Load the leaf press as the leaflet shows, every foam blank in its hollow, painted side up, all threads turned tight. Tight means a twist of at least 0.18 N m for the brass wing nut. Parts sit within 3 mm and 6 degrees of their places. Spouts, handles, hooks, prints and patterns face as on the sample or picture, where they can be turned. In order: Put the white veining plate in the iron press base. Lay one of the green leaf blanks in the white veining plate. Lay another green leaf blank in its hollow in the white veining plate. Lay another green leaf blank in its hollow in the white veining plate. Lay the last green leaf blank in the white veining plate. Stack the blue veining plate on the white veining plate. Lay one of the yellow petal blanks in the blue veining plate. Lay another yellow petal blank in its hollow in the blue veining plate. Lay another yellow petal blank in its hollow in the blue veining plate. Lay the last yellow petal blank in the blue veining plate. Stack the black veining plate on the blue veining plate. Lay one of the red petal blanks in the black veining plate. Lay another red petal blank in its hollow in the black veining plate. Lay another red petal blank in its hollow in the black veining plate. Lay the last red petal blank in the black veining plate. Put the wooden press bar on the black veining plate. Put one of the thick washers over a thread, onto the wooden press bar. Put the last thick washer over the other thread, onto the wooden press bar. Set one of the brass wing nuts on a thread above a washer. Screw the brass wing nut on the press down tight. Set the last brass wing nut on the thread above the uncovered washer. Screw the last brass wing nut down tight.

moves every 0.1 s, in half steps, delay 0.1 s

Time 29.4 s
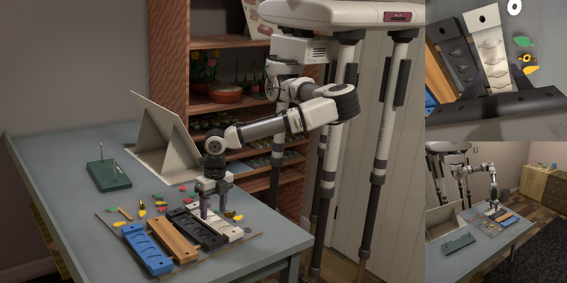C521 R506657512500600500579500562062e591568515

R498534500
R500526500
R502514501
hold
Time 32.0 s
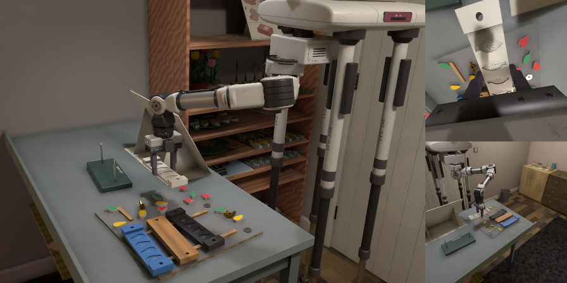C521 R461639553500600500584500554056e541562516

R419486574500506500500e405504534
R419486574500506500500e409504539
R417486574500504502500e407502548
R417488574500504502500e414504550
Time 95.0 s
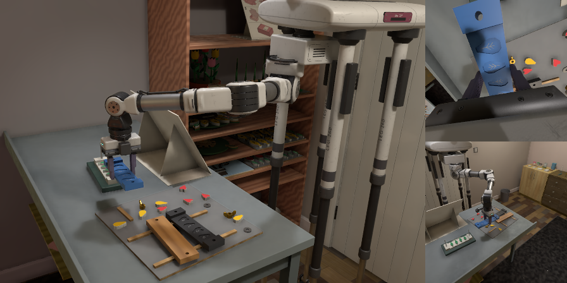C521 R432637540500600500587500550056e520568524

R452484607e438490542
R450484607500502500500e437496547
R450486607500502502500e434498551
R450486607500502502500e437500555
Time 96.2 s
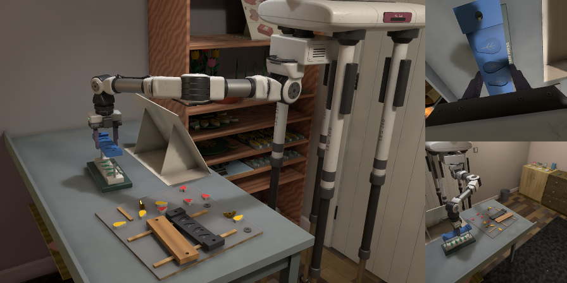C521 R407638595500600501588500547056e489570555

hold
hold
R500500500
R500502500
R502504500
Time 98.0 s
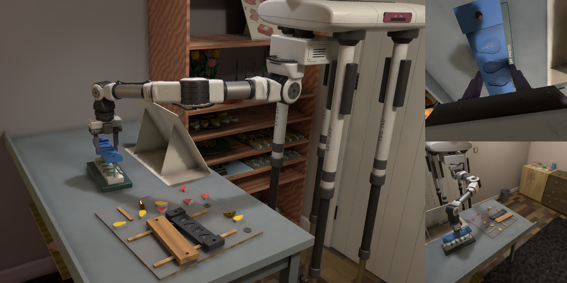C521 R407644594499600501588500547056e489574555

R500564500e497528505
R502556500e497526505
R500538500
R500516500
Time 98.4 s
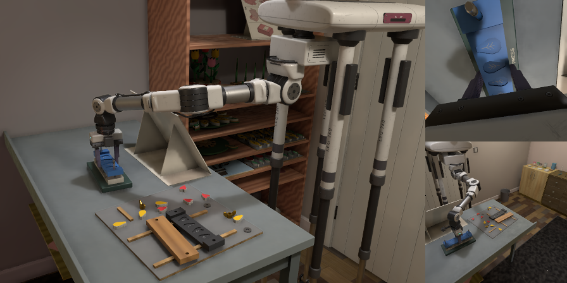C521 R407657594500600501588500547056e488580556

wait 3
R500500500500500500510
R500500500500500500507
hold
hold
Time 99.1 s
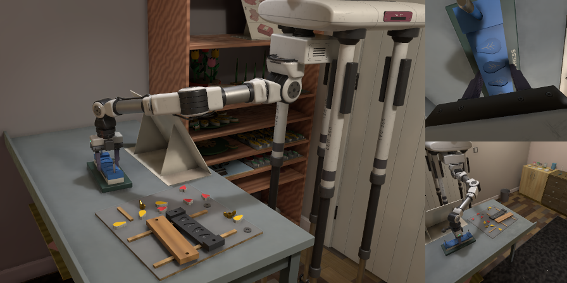C521 R407658594500600501588500547056e488581556

hold
hold
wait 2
R501478498500502500500
R506458490500504500500
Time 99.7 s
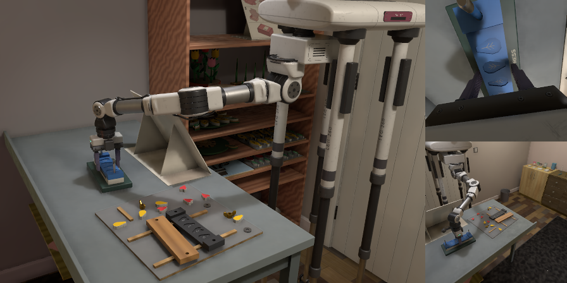C521 R407658594500600501588500547063e488581556

R520452464500508500500
R540464436500512500500
R552480413500516500500
R559490405500520498500e564480424
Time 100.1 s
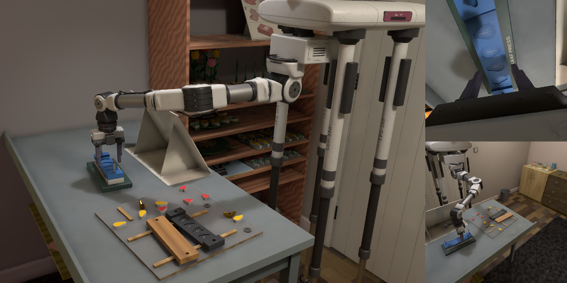C521 R411650588499600500591500542063e493577549

R560498403500522498500e567476430
R560502403500522500470e570484433
R562508402500520500500e575496436
R560506403500520498500e571498445
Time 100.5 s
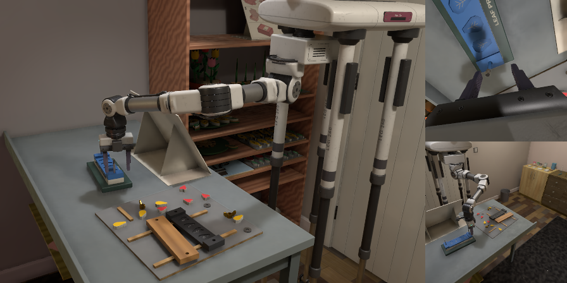C521 R423650568499600500596501528063e506573534

R560508403500522498500e570498452
R560510403500522500500e573502453
R560512401500520500500e574502459
R560514403500520500500e571506464
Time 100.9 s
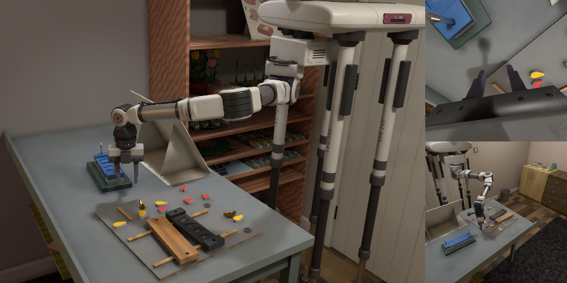C521 R436651548499600500599501514038e521573523

R559522407500518498500e565508471
R551520415500516500500e558506475
R540530436500514500500e542516485
R525526459500510500500
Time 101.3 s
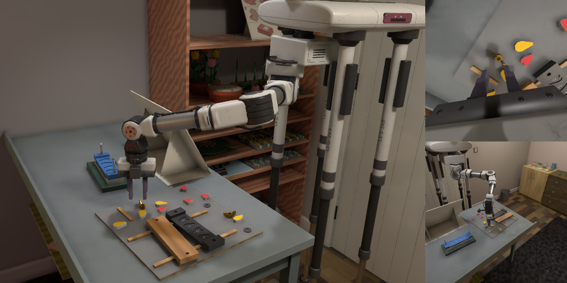C521 R448655529500600500600500500033e535575516

R514522480
hold
hold
hold
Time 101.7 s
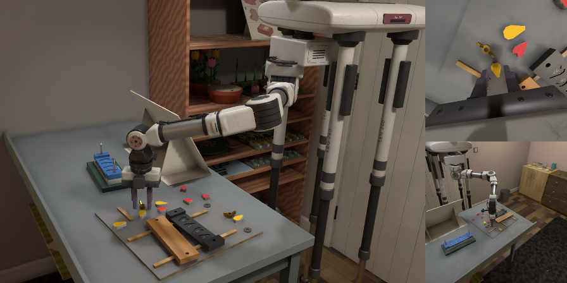C521 R451659523500600500600500496033e539577515

R500514500
R500526500500500500497
R500530502
R499524502
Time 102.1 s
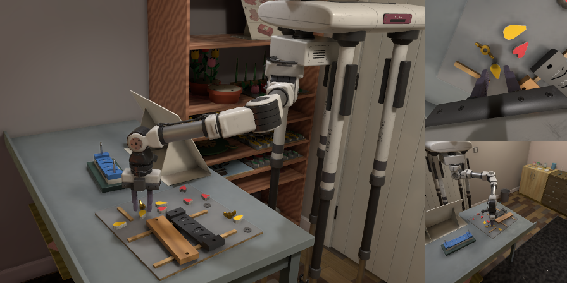C521 R451661523500600500600500496033e538578515

R498514500
R500504500500500500497
R500500500
R500500500500500500497
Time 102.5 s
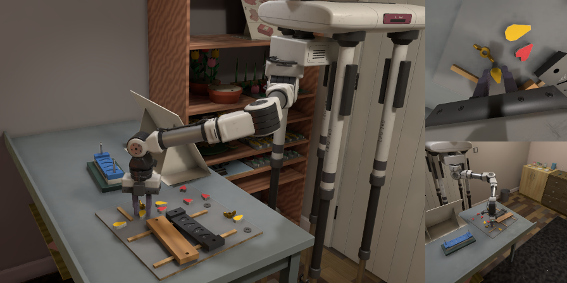C521 R451664523500600500600500496027e538580515

hold
R500500500500500500497
hold
R500500500500500500497
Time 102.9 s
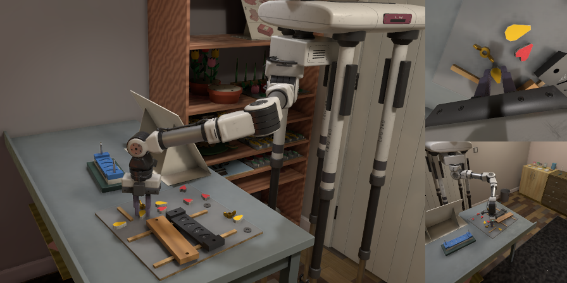C521 R451664523500600500600500496023e538580515

hold
R500496500500500500497
R500476500500502500500
R500452502500504500497
R494422510500512500500e502452501
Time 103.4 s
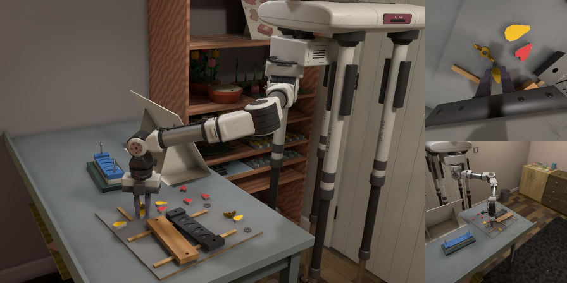C521 R451663523500600500600500496020e538580515

R488406519500520500497e493446504
R475402539500526500500e482446511
R467412558500528500497
R457436577500528498500
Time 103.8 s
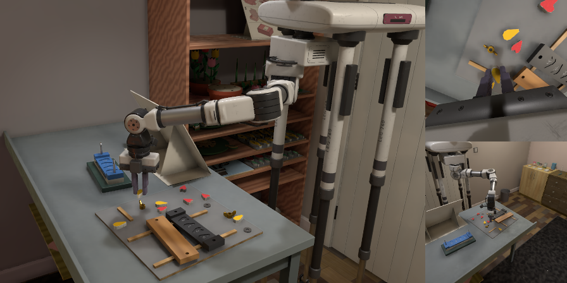C521 R448645527499600500599501483018e537570516

R449448585500528500497e441476527
R447468592500528500500e435488531
R445480594500530500500e431494536
R444492596502530500497e428502541
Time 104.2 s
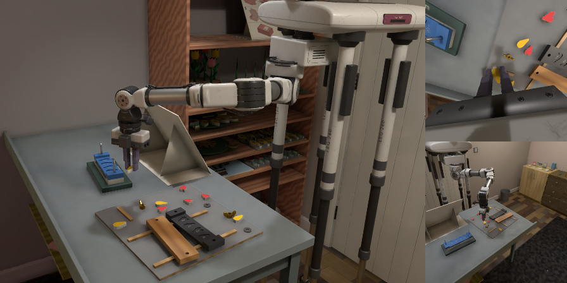C521 R437633546500600500592500461017e523565523

R442496599500530500500e425502547
R442500599500530500500e428508551
R442500599500530500500e426510558
R442500597500530502500e429508561
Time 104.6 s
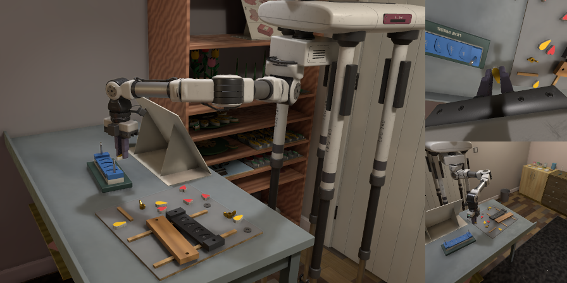C521 R427633564500600500583500444016e511565531

R444502598500530502500e432512564
R444508598500528502500e433514570
R444516596500528500500e435516578
R445526594500528500500e442520580
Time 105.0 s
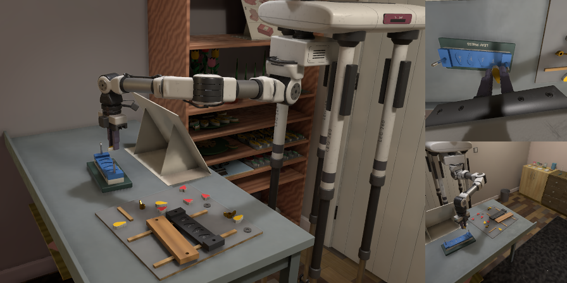C521 R414634587500600500568500427016e493569548

R448540589500528500500
R455556575500526502500
R467570558500522502500
R481568532500516502500
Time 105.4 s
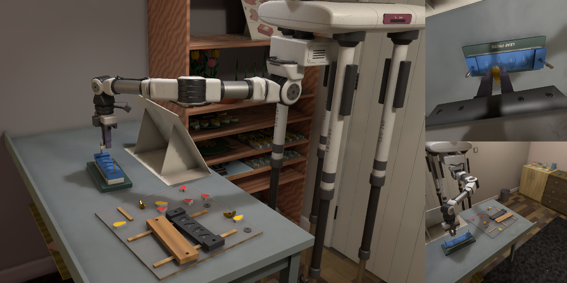C521 R405641603501600500554500416016e485574561

R491554515500512502500e494526516
R497530503
R500512500500502500500
hold
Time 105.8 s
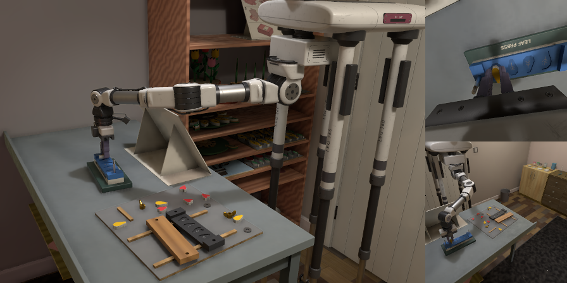C521 R403652607500600501547501411016e483580566

hold
R500502500
R500508500
R500512500
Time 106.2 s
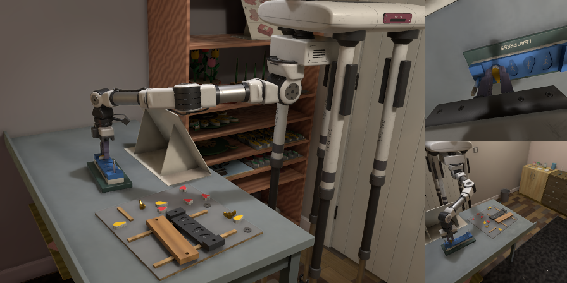C521 R403653607500600501546500411016e483581566

R500512500
hold
R500502500
hold
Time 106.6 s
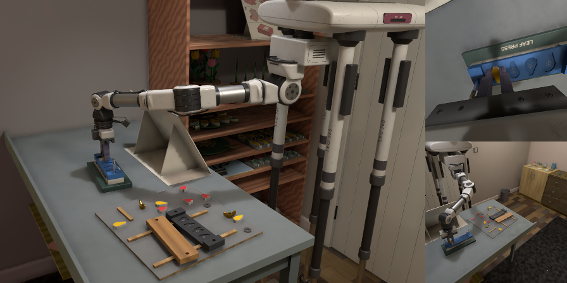C521 R403655607500600500546500411016e483582567

hold
R500500500500502500509
hold
R500500500500500500500
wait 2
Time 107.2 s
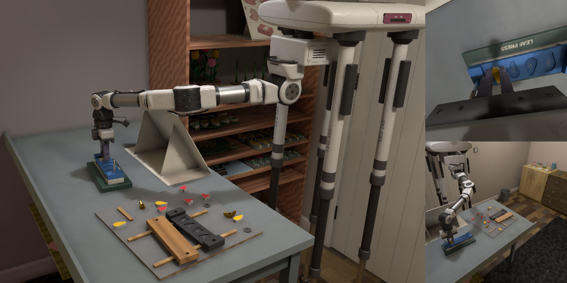C521 R403655607500600501546500411020e483582567

hold
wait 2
R501480498
R508462490500502500500
R527456468500508500500
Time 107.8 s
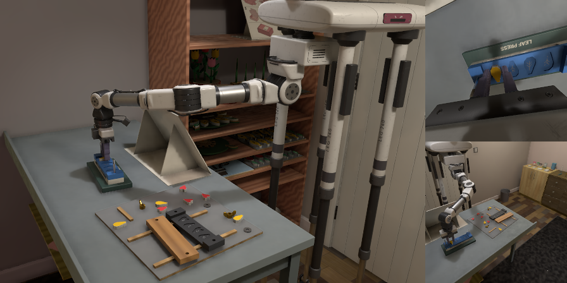C521 R403651606500600500546500411025e483580565

R550468444500512500500
R566482424500514500500e555474406
R570492419500514500500e560474409
R574500418500516498500e567482413
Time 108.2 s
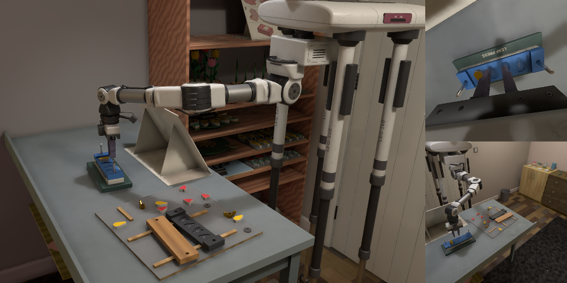C521 R413646595499600500538500408025e490577552

R574504418501516498500e570492419
R574508416501516498500e574496424
R572508416500516500503e574494432
R572510418500516500500e577494437
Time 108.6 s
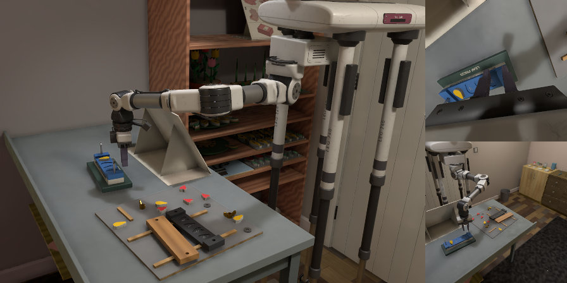C521 R428647578500600501528501404025e504574535

R572508418500518500500
R572508418500518498500
R572512418500516498500e582498455
R572514418500516498500e586500458
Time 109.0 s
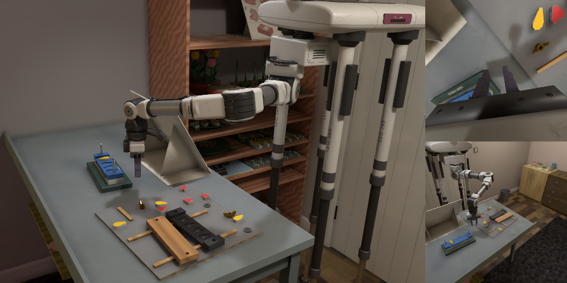C521 R443649561499600500515500401028e521573523

R570518419500516500500e584498465
R568524425500514500500
R561530431500512498500
R543532450500510498500
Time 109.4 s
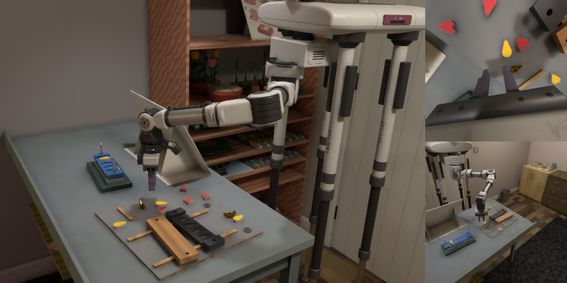C521 R458654543499600500504500400028e542574514

R528534470500508500500
R513522486
hold
hold
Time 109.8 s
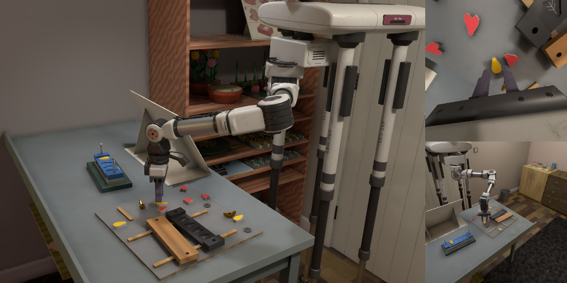C521 R462659539499600500500500400028e546577513

hold
R498514500e494500500
R498526500500500500497
R500530500
R500526502
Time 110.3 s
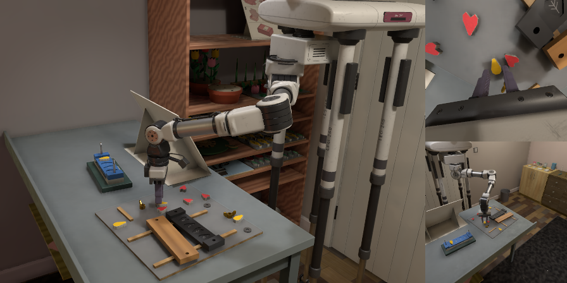C521 R462662539500600500500500400028e545578513

hold
R500504500
R500500500500500500497
hold
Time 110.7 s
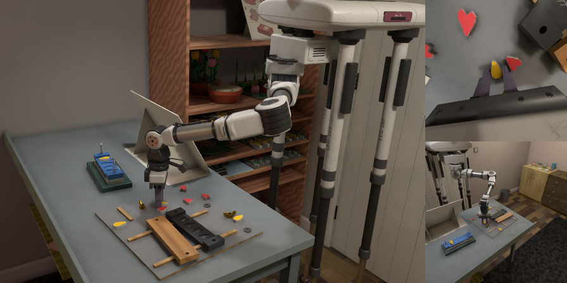C521 R462664539499600500500500400023e545579513

R500500500500500500497
hold
R500500500500500500497
R500500500500500500497
R500500500500500500497
R500496500
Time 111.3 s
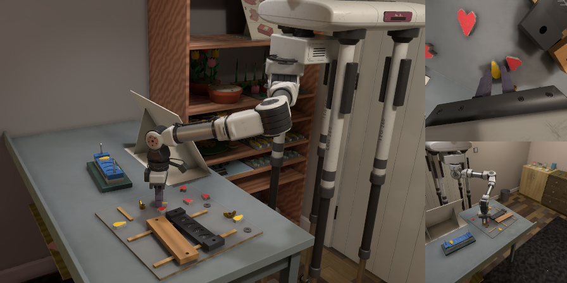C521 R462664539499600500500500400020e545579513

R500474500500500500497
R495450503500498500500
R480426517500492500497e486462503
R462416538500488500500e462458512
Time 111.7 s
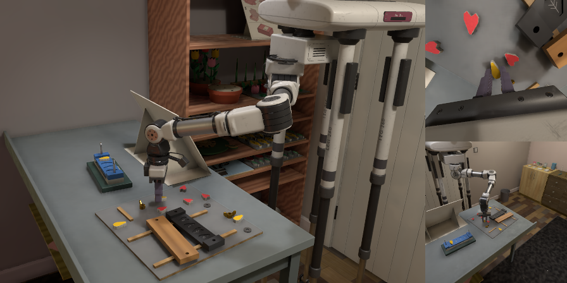C521 R461658539499600500502500400018e546577513

R444424557500486500497e441462519
R433440568500484498500e424476527
R424450575500484500500e412478536
R421464579500484500497e410484543
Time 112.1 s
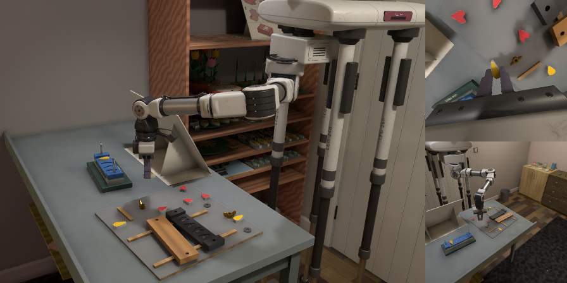C521 R449643551500600500512500401017e535569517

R419470580500484500500e407490550
R419474580500482500500e412496553
R419478582500482500500e412496561
R419480582500482500500e416500566
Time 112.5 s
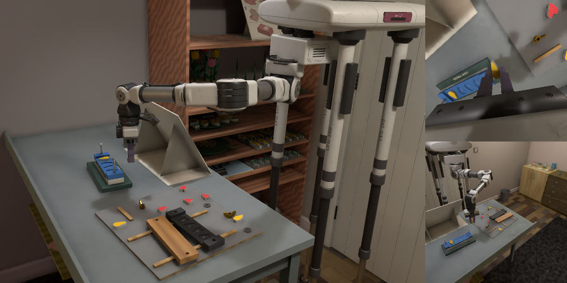C521 R431636570500600500526500403017e512567530

R417486582500484502500e419502572
R417496582500484502500e421506579
R419512580500484502500e424514585
R422528577500484500500e430526590
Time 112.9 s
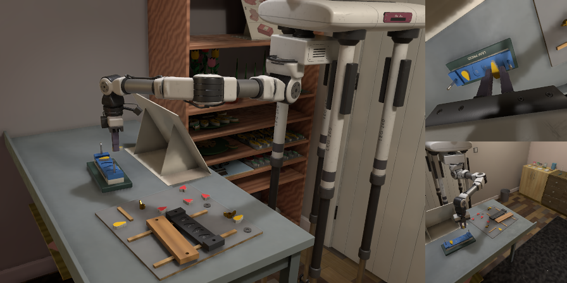C521 R416635585500600501536500407017e499567542

R435554563500484500500e444536580
R452574547500486502500
R473576523499490502500
R490562509499494502500
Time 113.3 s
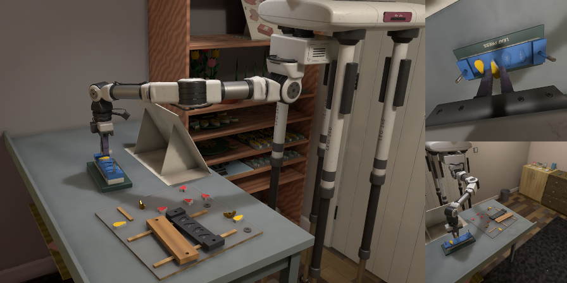C521 R404646597501600501545501411017e487574558

R498534500
hold
hold
hold
R500504500500508500500
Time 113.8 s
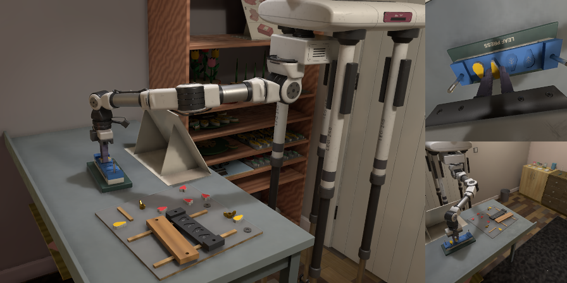C521 R404652598500600500547500412017e486579560

R502508500500516500500
R502512500500514500500
R500512500
hold
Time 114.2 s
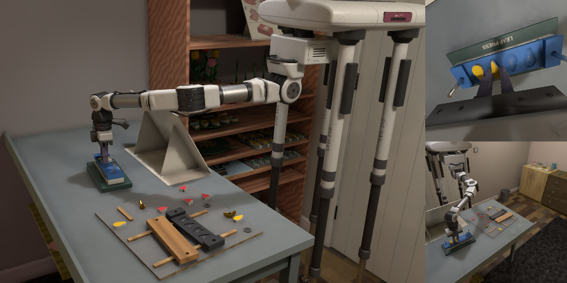C521 R404654597500600500540500408017e486580560

hold
hold
R500500500500500500509
hold
hold
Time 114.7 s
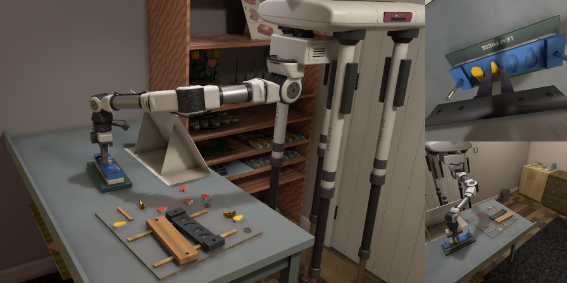C521 R404655598500600500540500408017e486581560

hold
hold
hold
R500476498
R500448494e504468491
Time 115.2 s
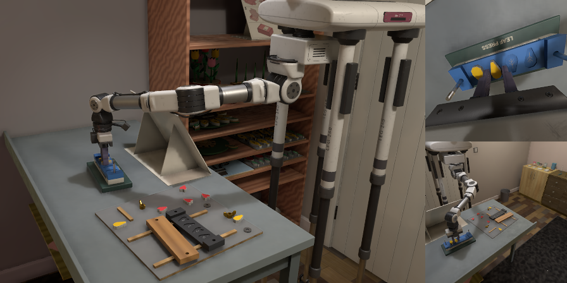C521 R404654598500600500540500408026e486581560

R507422478500498500500e511454479
R516414457500496500500e520450464
R525426428500496500500e534456446
R532448405502496500500e544466436
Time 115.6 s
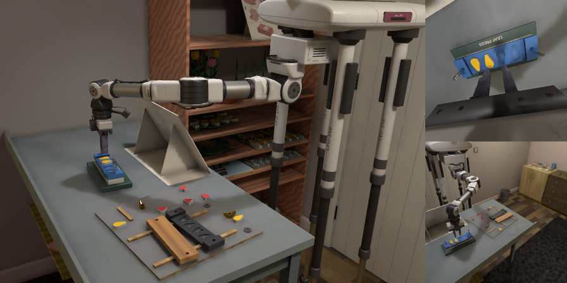C521 R406639591499600500541500409026e488573556

R537474394501494498500
R539492391500494498508
R538506389e555502439
R538514389500496500500e554502443
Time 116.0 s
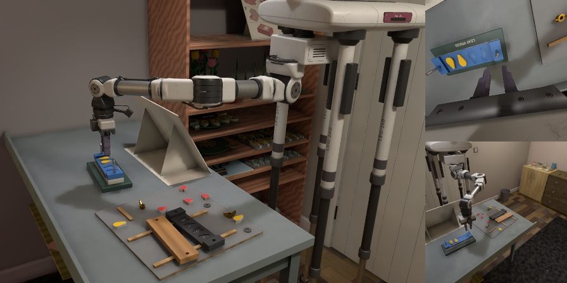C521 R414634567500600500544500410026e501569539

R536516390e551504450
R538518389500496500500e550506454
R538518389500494500500e548506459
R537518392500494500500
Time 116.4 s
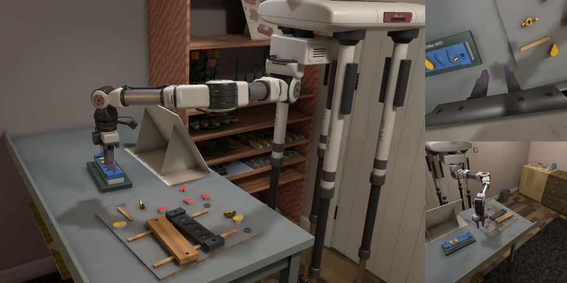C521 R421637547500600500547501412034e509569532

R537520392500496500500
R537526392500496500500e536518472
R537534394500496500500e535514477
R535542399500496500500
